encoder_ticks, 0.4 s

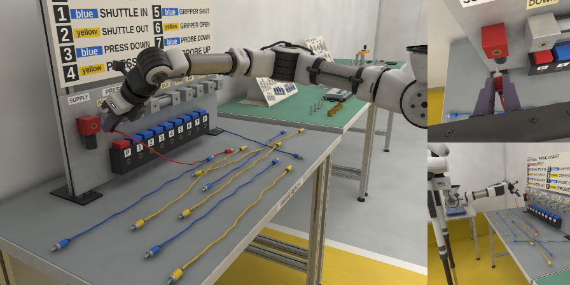R joints 15 98 -88 80 -123 73 67, 935 261 224, 71 4 -71, 6 -100 0, 14. Torso joints 684. Base. Camera 231 880 488, 50 -80 -33, -85 -53 -3
2218,3164,1045,2953,647,2879,2808,14,684,0,0,2048

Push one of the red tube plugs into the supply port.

2193,3165,1041,2909,644,2890,2818,0,684,0,0,2048
